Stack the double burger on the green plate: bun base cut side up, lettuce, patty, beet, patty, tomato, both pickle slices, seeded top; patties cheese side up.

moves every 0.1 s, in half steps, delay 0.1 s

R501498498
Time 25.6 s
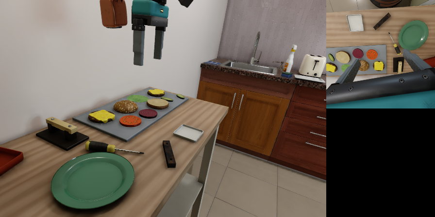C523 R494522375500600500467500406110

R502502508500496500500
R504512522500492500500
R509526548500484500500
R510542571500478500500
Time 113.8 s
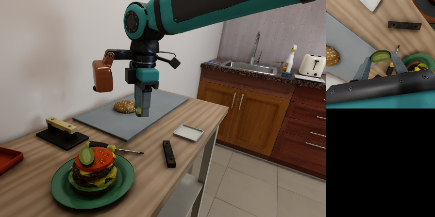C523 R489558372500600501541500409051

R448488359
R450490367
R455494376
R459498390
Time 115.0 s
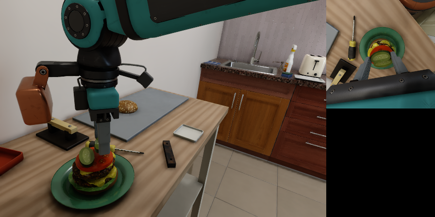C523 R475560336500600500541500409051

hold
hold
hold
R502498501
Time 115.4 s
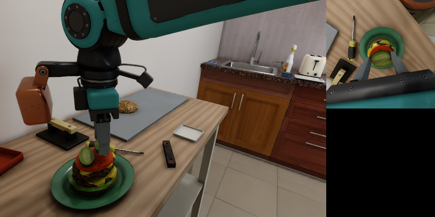C523 R475560336500600500541500409051

hold
hold
hold
hold
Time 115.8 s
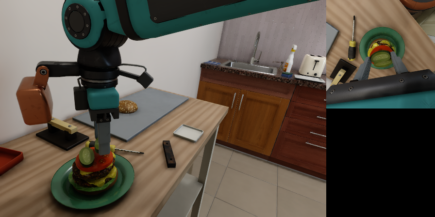C523 R475560336500600500541500409051

hold
hold
R502510501
R502522501
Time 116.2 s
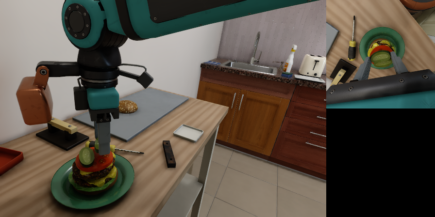C523 R475560336500600500541500409051

R503530499
R501526498500500500517
R501516498
hold
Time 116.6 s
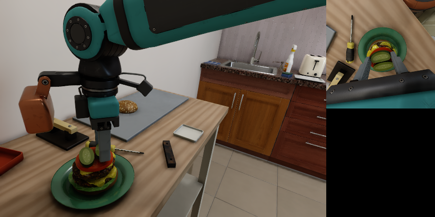C523 R475565336500600500541500409068

hold
hold
hold
R502482501
R502466508500498500500
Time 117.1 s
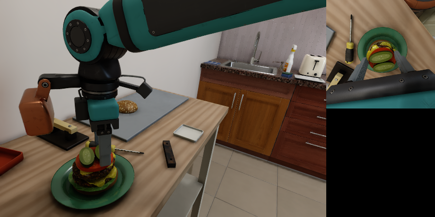C523 R475565336500600500541500409068

R501456528500496500500
R500458552500494500514
R497468582500492500500
R498476607500492500518
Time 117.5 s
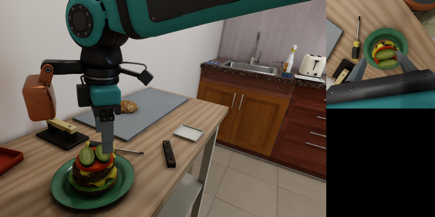C523 R474559343500600500543500410082

R497486625500492500500
R497494634502492501512
R497500639502492501500
R499504640503492499500
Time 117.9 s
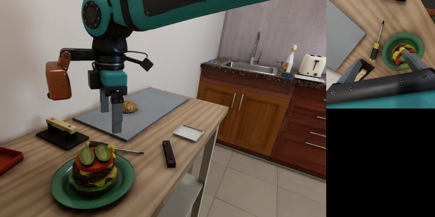C523 R474558366500600499548500412106

R498504641503490499500
R498506641
R496506640502492501500
R497506639502492501500
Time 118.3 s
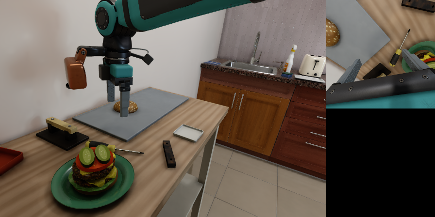C523 R473559386500600500551500414106

R497506639500490500500
R497506639501490498500
R497508634501492498500
R497510625503492499500
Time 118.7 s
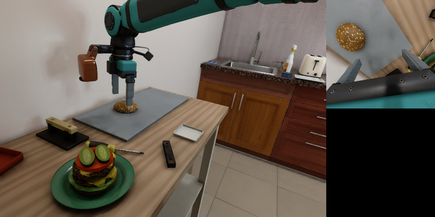C523 R472560411500600499556499417106

R498512610502492501500
R500514595502492501500
R499518574502492501500
R501520555
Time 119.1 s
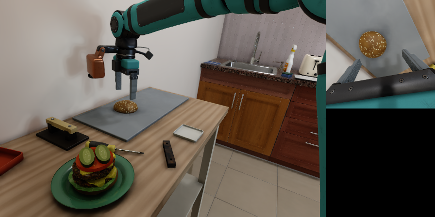C523 R472563425500600500559500420106

R499514531
hold
hold
hold
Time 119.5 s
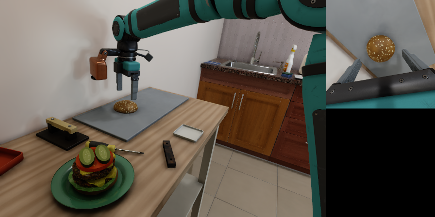C523 R472565429500600500560500420106

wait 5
R500510496
R500526496
R499544497
R501556498
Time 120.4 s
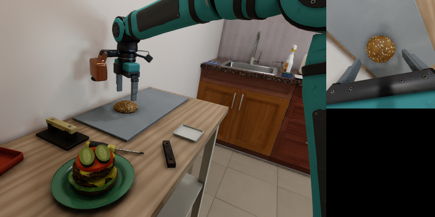C523 R471567429500600500560500420106

R501556498
R501552498
R501540498
R501528498
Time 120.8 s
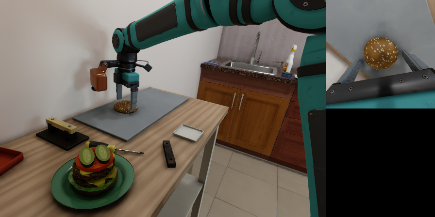C523 R471576429500600500560500420106

R502516496
hold
hold
R501498498500500500471
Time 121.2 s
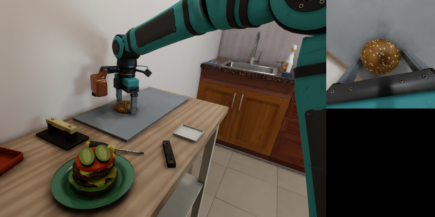C523 R471580429500600500560500420106

hold
hold
R501496498
hold
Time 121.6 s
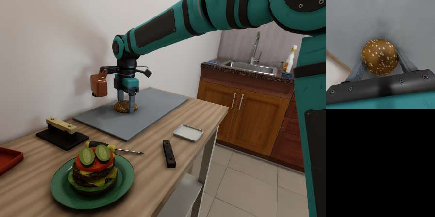C523 R471580429500600500560500420077

R501490498
R501484498
R501470498
R501458498
R501448498
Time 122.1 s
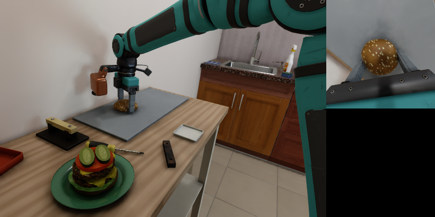C523 R471577429500600500560500420077

R502448496
R501460498
hold
hold
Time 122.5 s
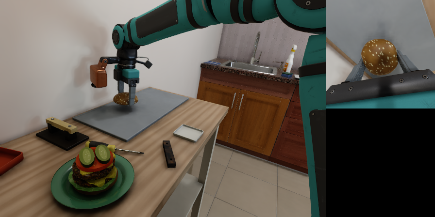C523 R471570429500600500560500420077

hold
hold
R500486487
R501476473
R502468449
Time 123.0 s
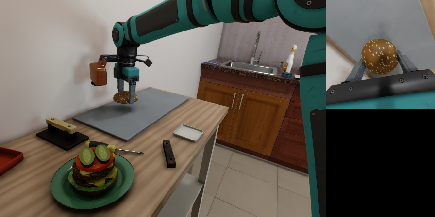C523 R471569428500600500560500420077

R503466427
R501468401
R500470380
R500472367
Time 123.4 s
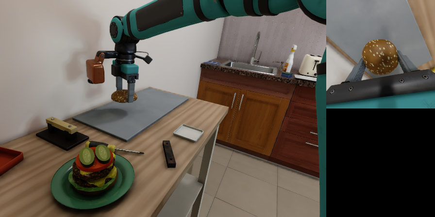C523 R471565417500600500560500420077

R501474360
R501478358
R502480356
R502480354
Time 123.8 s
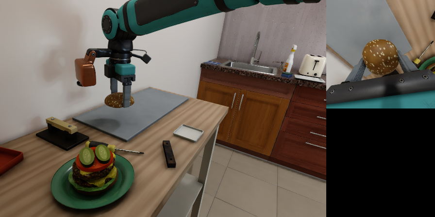C523 R471561395500600501560500420077

R502480354
R502480354
R502480356
R501480358
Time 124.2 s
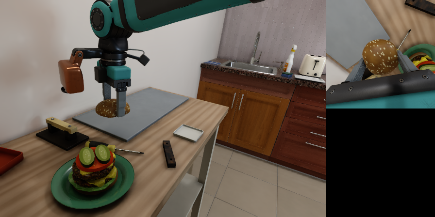C523 R471558372500600501560501420077

R501482360
R501486369
R502492381
R501500396
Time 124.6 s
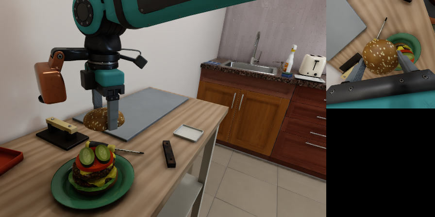C523 R471556350500600501560501420077

R502506411
R501516430
R501522451
R502518471
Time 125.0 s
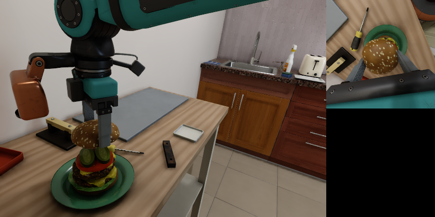C523 R471558336500600501560500420077

R503510486
hold
hold
hold
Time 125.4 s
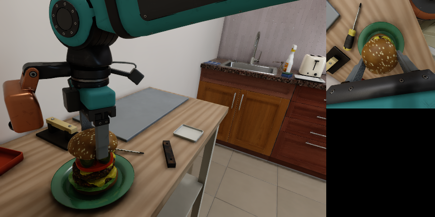C523 R471560334500600500560500420077

hold
hold
hold
R502498501
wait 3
R502508501
R502518501
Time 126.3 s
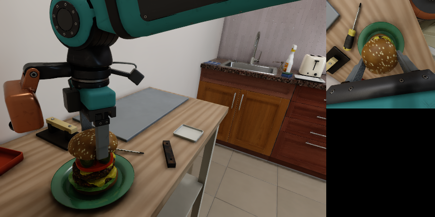C523 R471560334500600500560500420077

R502522501
R500520500500500500529
R501512498
hold
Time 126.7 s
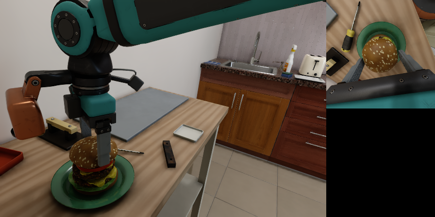C523 R471564334500600500560500420106

hold
hold
hold
R503482499
R503464499
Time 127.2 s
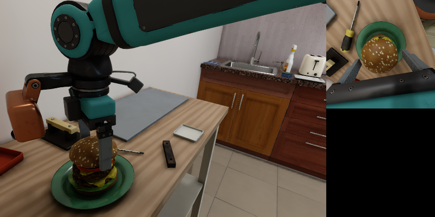C523 R471564334500600500560500420106

R503436499
R504414500
R512394495
R525384491
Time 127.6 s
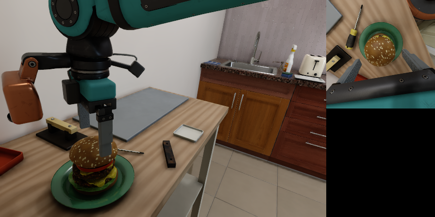C523 R472552334500600500560500420106

R546392481
R565406476
R577430470
R582452469
